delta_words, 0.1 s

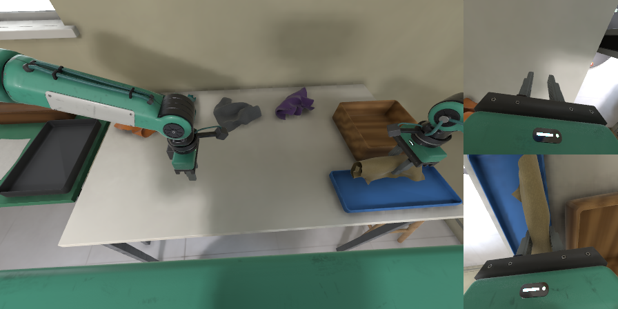R 490 490 328, 0 100 0, -7 0 100, 34. L -113 477 299, 0 100 0, 0 0 -100, 31. Head -3 53. Camera 572, 0 80 60, 100 0 0

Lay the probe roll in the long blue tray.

R right 22 down 6 near 1 tipaway 0 close 5 L right 0
